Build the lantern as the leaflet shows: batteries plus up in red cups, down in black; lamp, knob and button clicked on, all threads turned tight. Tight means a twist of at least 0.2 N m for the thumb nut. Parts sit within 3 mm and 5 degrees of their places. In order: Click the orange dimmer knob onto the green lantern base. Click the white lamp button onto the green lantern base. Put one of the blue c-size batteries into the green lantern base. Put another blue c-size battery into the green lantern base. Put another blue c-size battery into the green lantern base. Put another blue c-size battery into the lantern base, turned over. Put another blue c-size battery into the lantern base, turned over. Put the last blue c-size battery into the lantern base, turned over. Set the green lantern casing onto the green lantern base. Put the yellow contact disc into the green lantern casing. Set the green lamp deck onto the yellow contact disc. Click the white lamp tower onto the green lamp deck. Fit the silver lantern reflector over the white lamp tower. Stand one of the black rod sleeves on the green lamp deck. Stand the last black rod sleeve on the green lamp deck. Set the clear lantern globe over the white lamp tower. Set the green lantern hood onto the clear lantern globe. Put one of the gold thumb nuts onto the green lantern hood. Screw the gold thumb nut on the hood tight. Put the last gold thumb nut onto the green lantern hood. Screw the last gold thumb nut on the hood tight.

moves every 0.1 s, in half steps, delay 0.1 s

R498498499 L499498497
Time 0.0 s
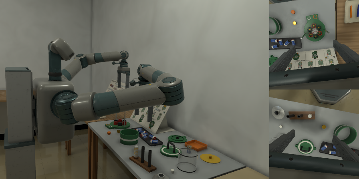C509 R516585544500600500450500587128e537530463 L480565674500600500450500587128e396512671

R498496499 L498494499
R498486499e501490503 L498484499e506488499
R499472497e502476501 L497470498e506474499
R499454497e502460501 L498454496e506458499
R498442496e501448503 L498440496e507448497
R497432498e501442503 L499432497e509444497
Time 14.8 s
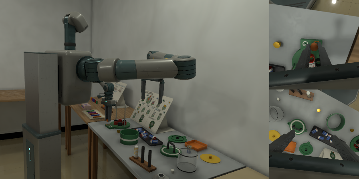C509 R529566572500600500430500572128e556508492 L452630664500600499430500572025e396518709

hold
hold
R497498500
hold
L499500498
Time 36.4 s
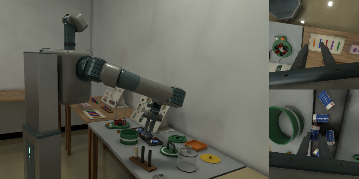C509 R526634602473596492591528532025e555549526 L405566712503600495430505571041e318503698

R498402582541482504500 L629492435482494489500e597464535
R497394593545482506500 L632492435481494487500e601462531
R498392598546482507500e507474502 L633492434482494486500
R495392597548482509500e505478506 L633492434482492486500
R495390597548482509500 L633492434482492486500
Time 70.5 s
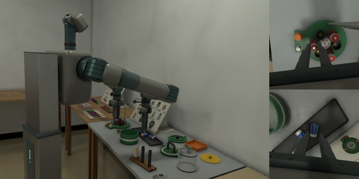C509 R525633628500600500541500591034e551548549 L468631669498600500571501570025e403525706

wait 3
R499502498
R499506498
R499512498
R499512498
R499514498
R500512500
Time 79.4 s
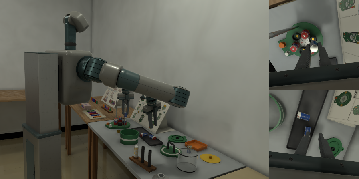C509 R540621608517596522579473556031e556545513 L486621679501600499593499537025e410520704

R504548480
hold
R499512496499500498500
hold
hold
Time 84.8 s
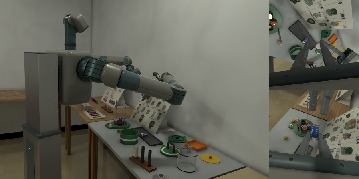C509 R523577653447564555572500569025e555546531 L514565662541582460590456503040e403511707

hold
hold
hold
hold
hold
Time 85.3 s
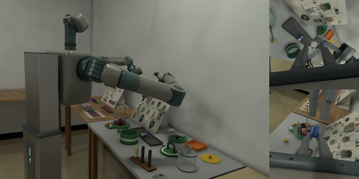C509 R523576654445562556571500570025e555547531 L517563660543579456588453502040e405513706

hold
L505510490
L511522482
L514532477
L516532478
L515530481
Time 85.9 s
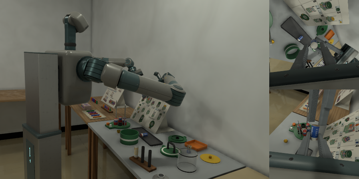C509 R523576654445562556572500570025e555547531 L519567657543579456588453502040e406515705

L514526482
L509518486
hold
hold
hold
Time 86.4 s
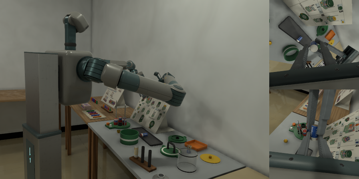C509 R523576654445562556571500570025e555547532 L522572655543579456588453502040e410518704

L496498498500500500460
hold
hold
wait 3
R497496500500500500512
hold
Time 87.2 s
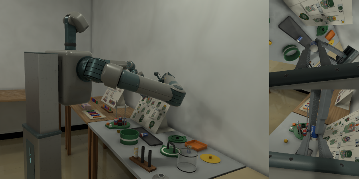C509 R523576654445562556571500570025e555547531 L522572655543579456588453502025e410518704

hold
hold
R503494492500500500503 L493488504
R516482478 L483472515e487486506
R520484469497508497500e504488486 L460468527503504503500e472478511
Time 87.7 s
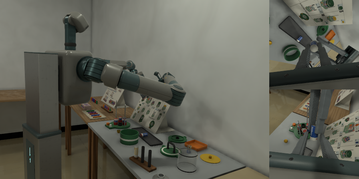C509 R524576653445562556571500570040e555547532 L521571655543579456588453502025e410518704

R518496469492522494500e510476460 L433482535509508508500e462476515
R509518474488534489500 L405508541515514514500e455480516
R504530478484540488500 L385532545520518520500
R501536477484542488500 L376548547523520523500
R500540476482544489500 L374564547525520523500
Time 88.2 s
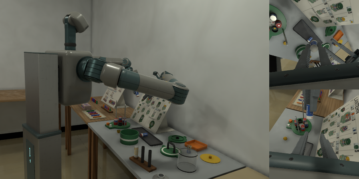C509 R527577648459569560583500556040e557543523 L506571663534585460591460492025e401513707

R499544472481544490500 L381578546525518523500e452502512
R499544472479544492500 L391592543527518522500e465510509
R498544470481542493500 L405606538528516520500e483516505
R499544472479542494500 L417616533530516519500e494524502
R498544470480542496500 L429624531530516519500e507526499
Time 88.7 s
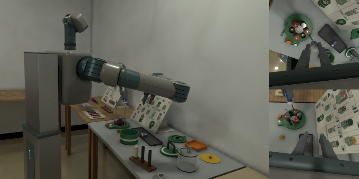C509 R527587642483579559596500528040e558540520 L483589672516595474594477474025e391514710

R498544470479544497500 L433626530531514518500
R496544469479544497500 L439620527533514516500
R498542467477544499500 L445610525533512513500
R497542466479544500500 L458594519528510510500
R495542467480544502500 L475576511517506507500
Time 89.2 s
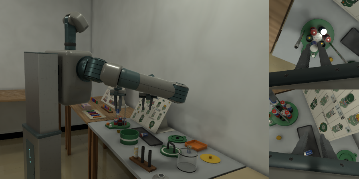C509 R527596636501587549600500497040e557542523 L470615678502600495592496462025e392520710

R495542467479544503500 L488552505
R494542466479542503500 L496528501
R491544465478542506500
R491544465480542507500e491516535
R491542465481544509500
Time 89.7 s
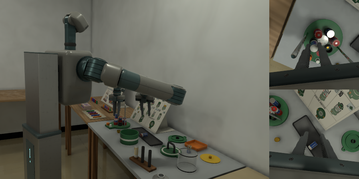C509 R526605629511593534594501466040e556546530 L468624679500600500592500460025e394525709

R492542467481544509500
R491542465481544509500
R489542467481542512500
R488542465482542513500 L499498498
R488540468483542515500
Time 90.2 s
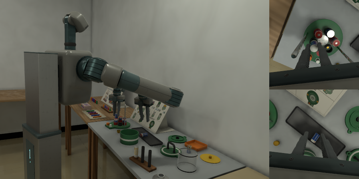C509 R524615623512598517579500439040e553550535 L468624679500600500592500460025e394525709

R488540468485544513500
R488536471486544515500
R488534474488542516500
R489532478488540516500
R491534484491532514500
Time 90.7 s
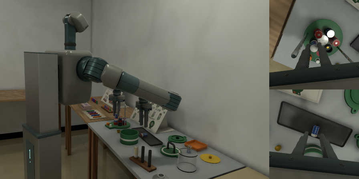C509 R522623617505600504557500418040e551556536 L468624679500600500592500460025e394525709

R492540488494520508500
R496536493
R496524495
hold
hold
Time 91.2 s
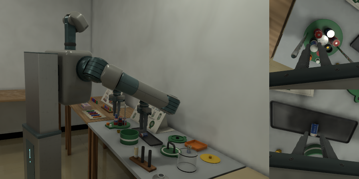C509 R521630615500600499547500412040e549561535 L468624679500600500592500460025e394525709

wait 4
R502498499
hold
hold
hold
R499498498503500500491
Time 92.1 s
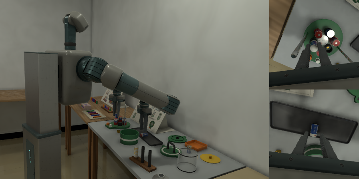C509 R522630615500600500547500412040e549561535 L468624679500600500592500460025e394525709

R497500500510502505500 L497502500
R496504498519502510500 L496506498
R496508498525502513500 L494510500
R495510497529500515500 L496510498
R497510500529500515500e500508428 L497510500
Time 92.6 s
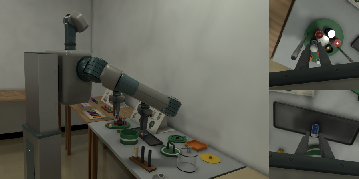C509 R521631615495599510546511412031e550562529 L468625679500600500592500460025e394526709

R494510500529500515500 L499510498502500499500
R497510500523502511500 L499512498
R496510498515502508500 L499512498
R497512500 L499512498
R497512500 L497512500
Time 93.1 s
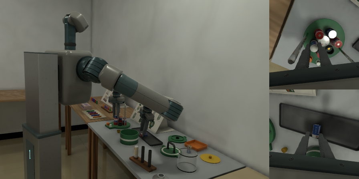C509 R521633615487596526544529415031e549564516 L468628679500600500592500460025e394528709

R497514500 L497512500
R499512498 L499510498
R499514498 L499510498
R499512498 L499510498
R499514498
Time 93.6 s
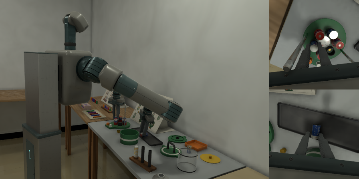C509 R521636615486596526544529415031e549565515 L468630679500600500592500460025e395529708

R499512498
R499512498
R497512500
hold
hold
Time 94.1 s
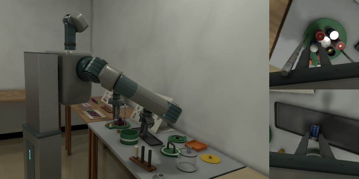C509 R521639615486596526544529415031e548567515 L468631679501600500592500460025e395530708

hold
hold
R499498498500500500469 L499498498500500500510
L499498498500500500507
hold
hold
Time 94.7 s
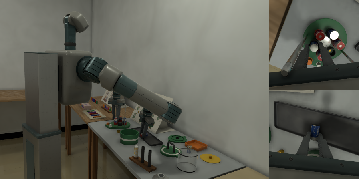C509 R521640615486596526544529415025e548567515 L468631679500600500592500460032e395530708

R500486500 L499486498e507490499
R500466500 L499464498e504474502
R498446507502492496500 L500440500499502498508
R498440515502480490500 L500424500498504494500
R497440527502466485500 L503414497494512487500
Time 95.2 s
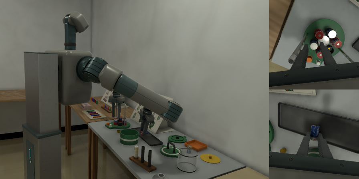C509 R521635616487596526545529416025e549565515 L468625679501600500591499460040e394527709

R496440538503460482500 L509404495487518477500
R496438544504456480500 L516394494482524470500
R494436548505456482500 L525386492478528466500
R495434549507456481500 L532384491475530466500e434474510
R495434549510456481500 L539384490474530467500e447480506
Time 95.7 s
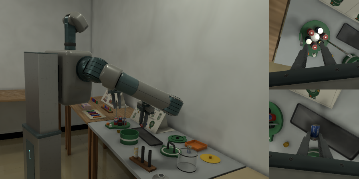C509 R520622624492596526571524434025e551559524 L471605678518598489583479448040e382519711

R495436549511456482500 L549388489474528467500e466488503
R495436549511456482500 L560392490472528468500e487500503
R495436549512456484500 L571400490471528470500e513510499
R497434551514456482500 L584410490469528471500e533518498
R494434551517456485500e506466532 L593416490469528471500
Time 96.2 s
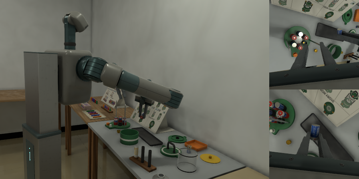C509 R519609635495595531590517461025e553552534 L482583676534587465563452440040e375517712

R492432552517456485500e507462529 L597422489468528472500
R494432551518458487500 L596426488468528472500
R492434552519458488500 L590430487466528474500
R491434550519458491500 L578446482469524477500
R491432550519456491500 L561470476476518484500
